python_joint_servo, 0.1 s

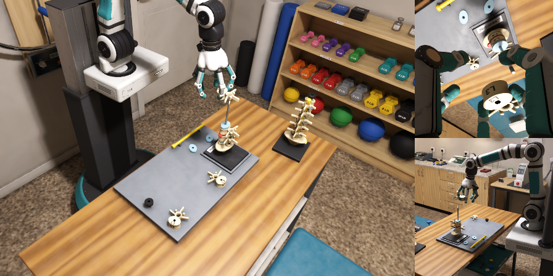R joints 1 0 111 0 60 -4, 529 -9 335, 15 0 -99, 99 5 15, 76, tips 0 -45 147, 43 -14 147, 28 36 147, -28 37 147, -43 -14 147. Torso joints 675. Base. Camera 943 -790 921, -35 65 -68, 84 54 8
arm.servo_j([0.024, 0.001, 1.944, 0.009, 1.043, -0.075])
arm.gripper.move(0.076)
arm.move_thumb(0.000, -0.045, 0.147)
arm.move_index(0.043, -0.014, 0.147)
arm.move_middle(0.028, 0.036, 0.147)
arm.move_ring(-0.028, 0.037, 0.147)
arm.move_little(-0.043, -0.014, 0.147)
torso.move(0.675)
base.move(0.000, 0.000, 0.000)

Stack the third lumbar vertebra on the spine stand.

arm.servo_j([-0.080, 0.023, 1.886, -0.032, 1.074, 0.186])
arm.gripper.move(0.061)
arm.move_middle(0.018, 0.034, 0.146)
arm.move_ring(-0.018, 0.035, 0.146)
